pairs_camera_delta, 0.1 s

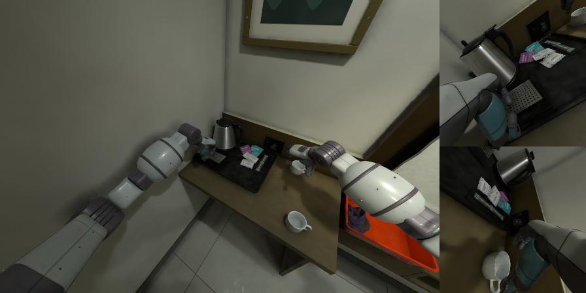R 439 79 815, 43 46 78, -52 -58 63, 86, tips 22 5 153, 30 111 155, 6 112 154. L -68 63 892, -4 78 62, -56 50 -66, 11, tips 25 -38 133, 26 -82 135, 9 -56 79. Base. Head 2 42. Camera 1470, 0 -74 -67

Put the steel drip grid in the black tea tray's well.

R: position x=+0 y=+0 z=+0 grip=+1 thumb thumb_x=+0 thumb_y=+0 thumb_z=+0 index index_x=+0 index_y=+0 index_z=+0 middle middle_x=+0 middle_y=+0 middle_z=+0 | L: position x=-1 y=+13 z=+15 rotation rx=+0.1 ry=-0.1 rz=+0.0 grip=-11 thumb thumb_x=+1 thumb_y=-9 thumb_z=-4 index index_x=+1 index_y=+10 index_z=-4 middle middle_x=+0 middle_y=+0 middle_z=+0 | base forward=+0 left=+0 turn_left=+0.0
